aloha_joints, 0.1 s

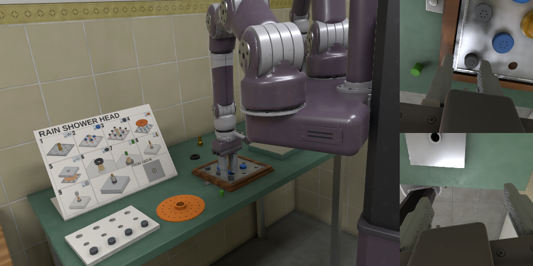R joints 56 10 29 99 0 42 -57, 263 -492 315, 0 0 -100, 0 -100 0, 94. L joints -40 56 26 90 2 8 24, 339 -47 50, 0 0 -100, -25 -97 0, 34. Torso joints 857. Base. Camera -211 756 510, 61 -73 -31, -79 -61 -10
[-0.697, 0.975, 0.457, 1.578, 0.027, 0.131, 0.422, 0.36, 0.983, 0.179, 0.502, 1.731, 0.009, 0.729, -0.989, 1.00, 0.857, 0.000, 0.000, 0.000]

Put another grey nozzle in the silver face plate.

[-0.581, 0.905, 0.496, 1.656, 0.046, 0.085, 0.287, 0.38, 0.981, 0.177, 0.502, 1.732, 0.008, 0.728, -0.987, 1.00, 0.858, 0.000, 0.000, 0.000]
